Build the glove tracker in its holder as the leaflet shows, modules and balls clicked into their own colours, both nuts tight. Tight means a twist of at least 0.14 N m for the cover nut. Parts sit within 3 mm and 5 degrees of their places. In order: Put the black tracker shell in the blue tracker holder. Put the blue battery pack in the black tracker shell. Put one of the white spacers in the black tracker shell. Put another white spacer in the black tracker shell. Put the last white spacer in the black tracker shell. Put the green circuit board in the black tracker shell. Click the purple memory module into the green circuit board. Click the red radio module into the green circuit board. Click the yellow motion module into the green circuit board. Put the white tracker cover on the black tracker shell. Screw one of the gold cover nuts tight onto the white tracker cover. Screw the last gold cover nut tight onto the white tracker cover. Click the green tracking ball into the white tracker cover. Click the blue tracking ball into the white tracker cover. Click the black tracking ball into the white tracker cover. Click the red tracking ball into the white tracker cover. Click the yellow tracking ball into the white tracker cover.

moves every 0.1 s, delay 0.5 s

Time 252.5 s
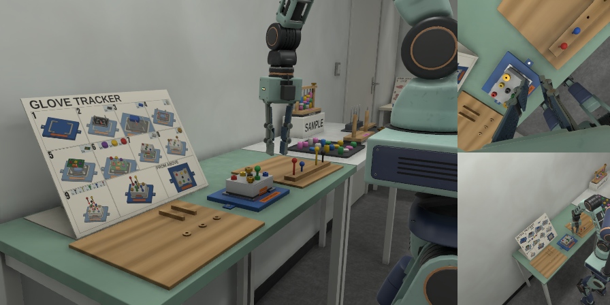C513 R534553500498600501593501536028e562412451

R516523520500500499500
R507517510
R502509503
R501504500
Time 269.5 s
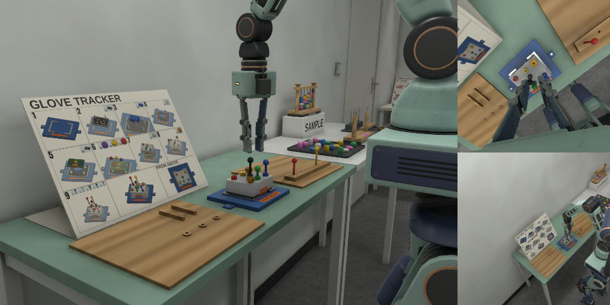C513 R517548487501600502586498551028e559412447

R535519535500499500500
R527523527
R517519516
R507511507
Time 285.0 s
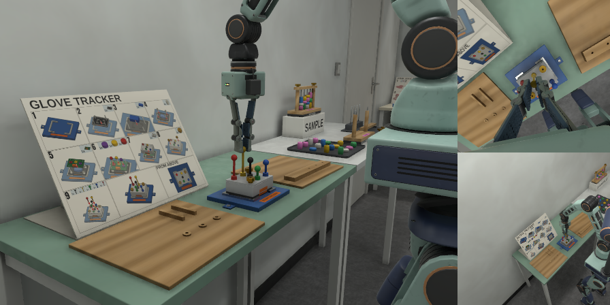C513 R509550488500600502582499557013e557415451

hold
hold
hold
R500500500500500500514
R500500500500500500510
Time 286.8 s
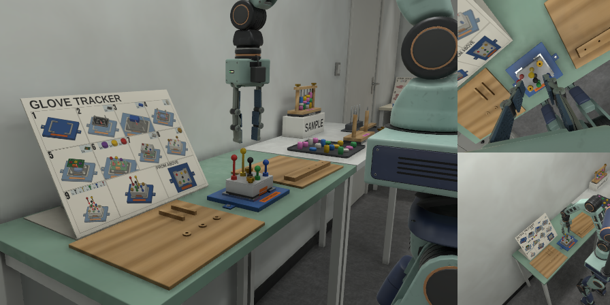C513 R513541485500600502582499557052e563411447

R503501498
hold
hold
hold
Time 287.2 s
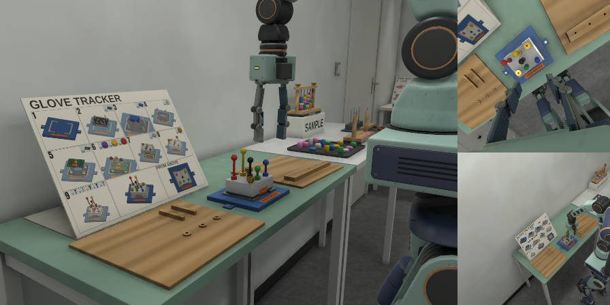C513 R526540476499600502582500557060e575406440

hold
hold
hold
hold
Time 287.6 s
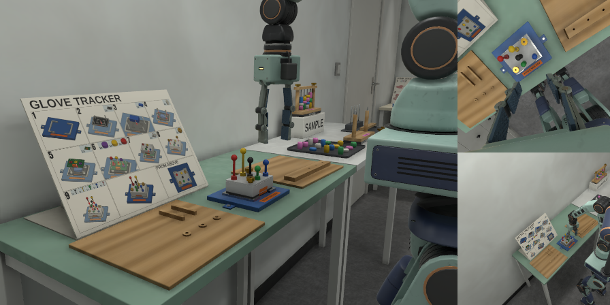C513 R528540475500600501582499557060e577405439

hold
hold
hold
hold
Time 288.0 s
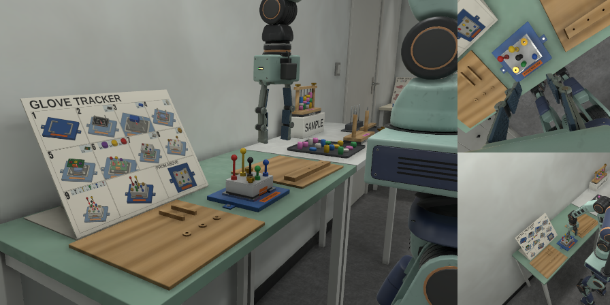C513 R528540475500600501582499557060e577405439

hold
hold
hold
hold
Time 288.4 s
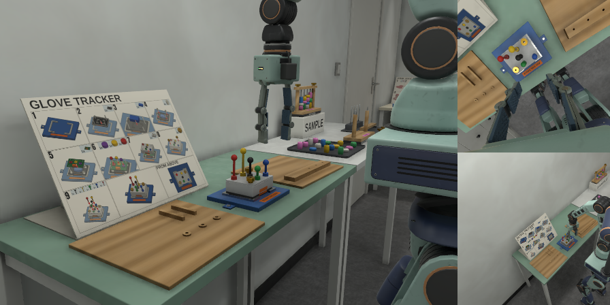C513 R528540475500600501582499557060e577405439

done
